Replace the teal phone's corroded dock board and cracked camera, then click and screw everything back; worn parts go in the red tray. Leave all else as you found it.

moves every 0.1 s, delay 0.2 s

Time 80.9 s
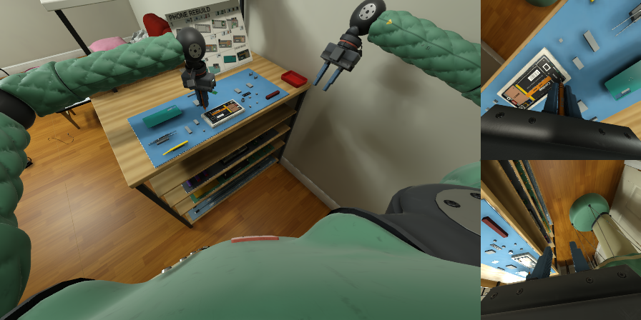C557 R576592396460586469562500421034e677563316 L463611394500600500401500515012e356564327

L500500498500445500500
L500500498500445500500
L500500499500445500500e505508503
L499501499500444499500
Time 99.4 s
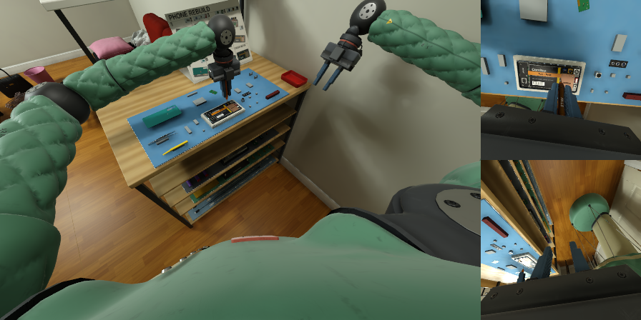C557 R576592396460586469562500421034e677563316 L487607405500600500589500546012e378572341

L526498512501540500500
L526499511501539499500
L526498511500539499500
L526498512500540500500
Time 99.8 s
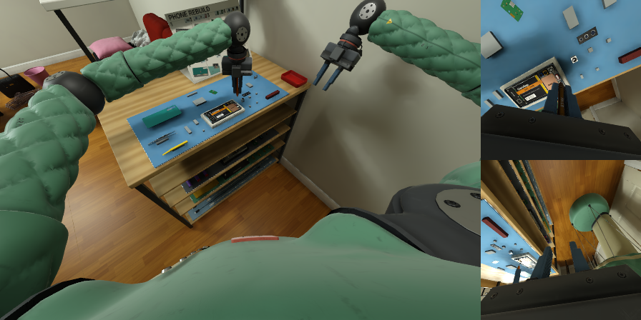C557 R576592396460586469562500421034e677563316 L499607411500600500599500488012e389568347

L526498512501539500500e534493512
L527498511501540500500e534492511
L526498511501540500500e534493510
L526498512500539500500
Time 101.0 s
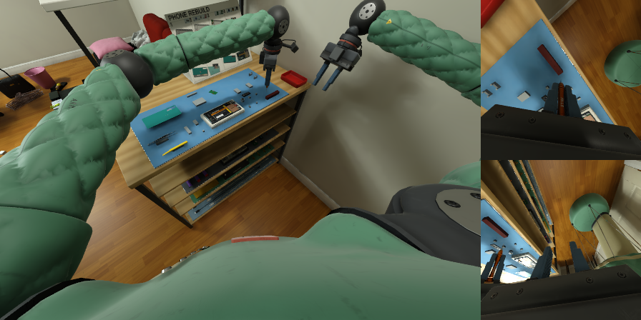C557 R575592396460586469562500421034e676563316 L532607427500600500476500403012e425559357

L502511500501505500500
L501510499
L500506499
hold
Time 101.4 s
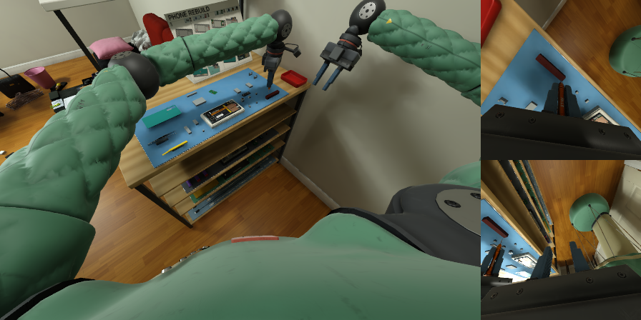C557 R575592396460586469562500421034e676563316 L534611428499600500463500407012e429561357

hold
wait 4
L499498498
hold
hold
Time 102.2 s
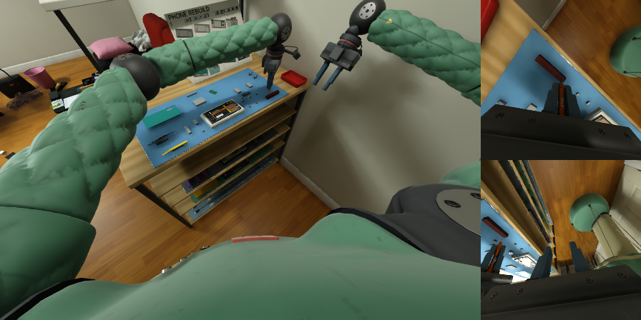C557 R575592396460586469562500421034e676563316 L534612428499600500463500407012e429562357

L499498499
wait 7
L499492499
L498486498
L494485496500502499500
L487487493500506499500
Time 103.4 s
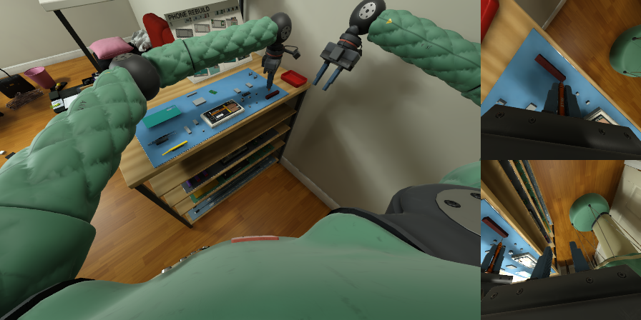C557 R575592396460586469562500421034e676563316 L534611428499600500463500407012e429561357

L475492487500511500500e480498498
L464496482500515500500e468499496
L454498478500519500500
L450499476499522500500
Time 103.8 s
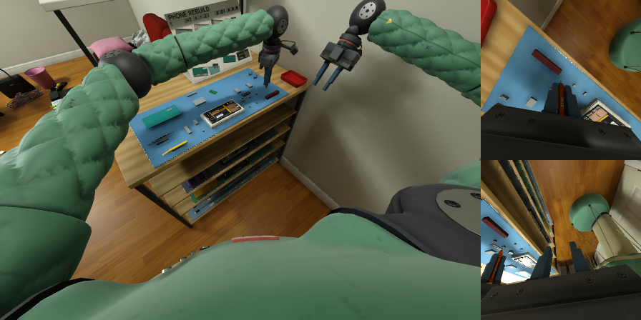C557 R575592396460586469562500421034e676563316 L528607426500600501455501411012e421559356

L449499475499523500500
L449498474499523500500
L449498474499523501500e454501483
L449499474499523501500e455501481
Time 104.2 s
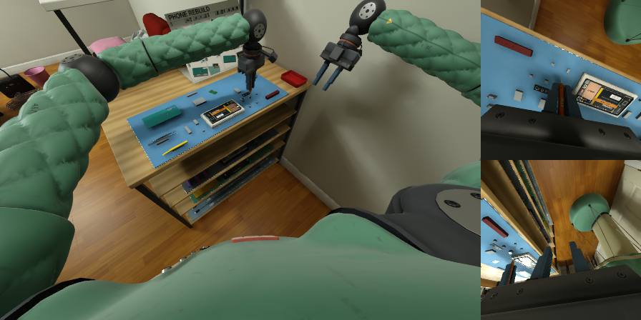C557 R575592396460586469562500421034e677563316 L509606416500600501430501429012e399560351

L449499475500523500500e456503479
L450499475500522500500e457504477
L451498476499522500500e459502476
L453499477499521500500e464501477
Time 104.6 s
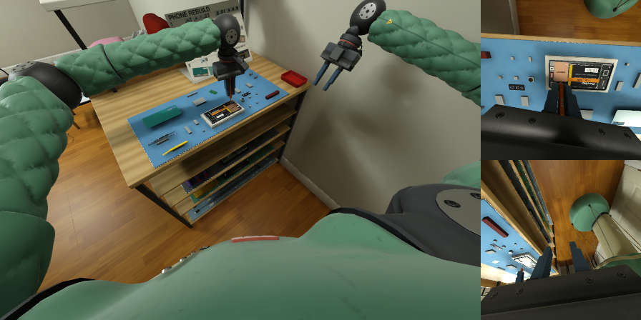C557 R576592396460586469562500421034e677563316 L487607405500600501410501457012e377560342

L462499481499517500500
L470499485500513500500
L480503490500509501500
L489507494500505501500
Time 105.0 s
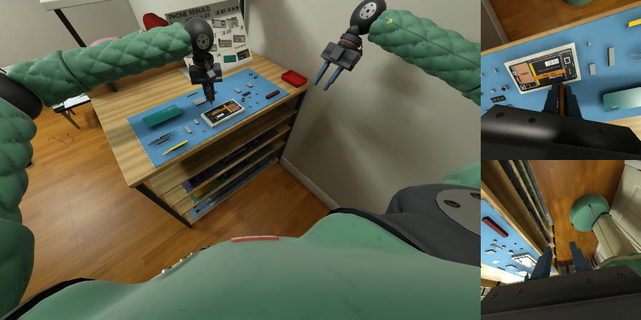C557 R576592396460586469562500421034e677563316 L468606396501600500401501485012e360560331

L496507497
L499505498
hold
L499500499
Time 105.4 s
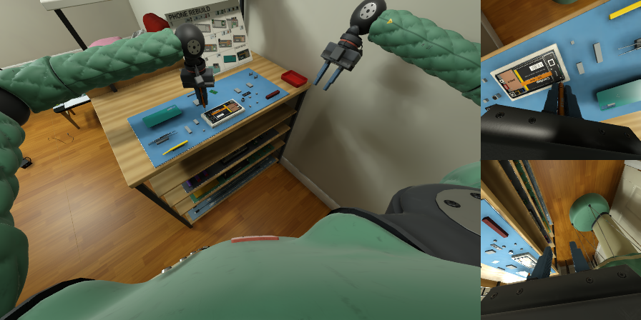C557 R576592396460586469562500421034e677563316 L463609394500600500400500494012e355561327

hold
hold
hold
hold
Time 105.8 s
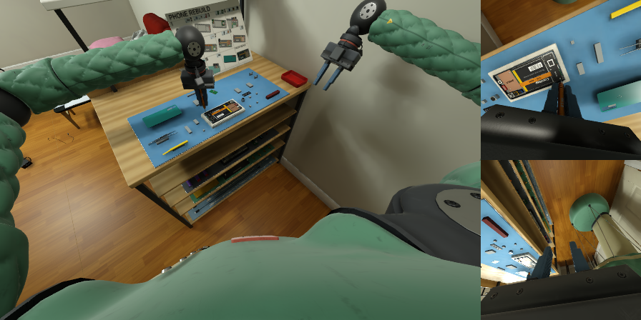C557 R576592396460586469562500421034e677563316 L463610394500600500400500494012e355562327

hold
L500500498500501499500
L500502498500504499500
L499501499500517500500
L499500499500531500500
L500500499500537500500e505498504
L500500499500538500500
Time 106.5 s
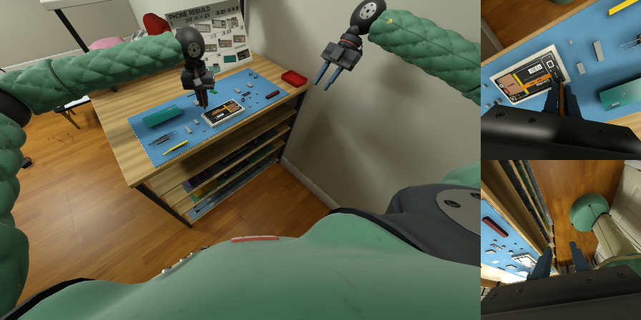C557 R576592396460586469562500421034e677563316 L463610394500600500400500506012e355562327

L499500499500539500500
L499500499500537500500
L499500499501529500500
L499500499501520500500
